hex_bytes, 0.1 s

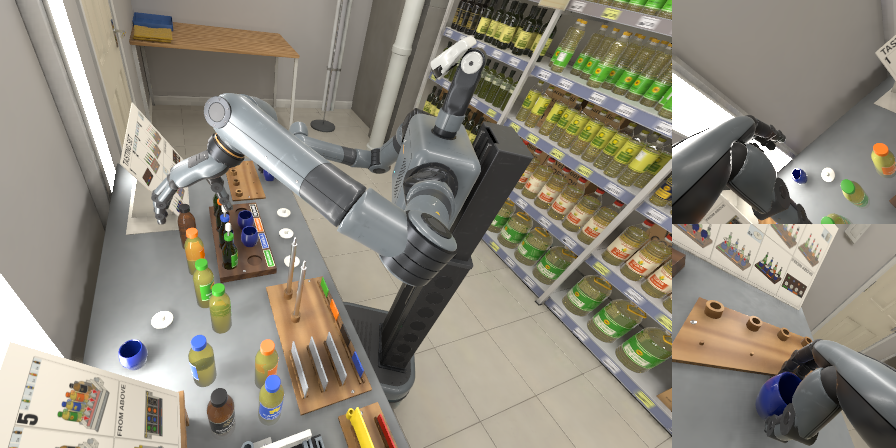R -155 773 1212, 0 100 0, -99 0 15, 48, tips 17 14 123, 27 80 125, 6 78 125, -13 41 60. L -207 437 516, 0 100 0, 96 0 29, 96, tips 17 13 122, 29 -106 123, 6 -107 125, -18 -107 121. Base. Camera 815, 11 64 76, 99 -17 0

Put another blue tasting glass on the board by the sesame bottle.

88680078180380082FA74800800800800800800800800800800800800800800800800800800000800800800800800800800800800800800800800800800
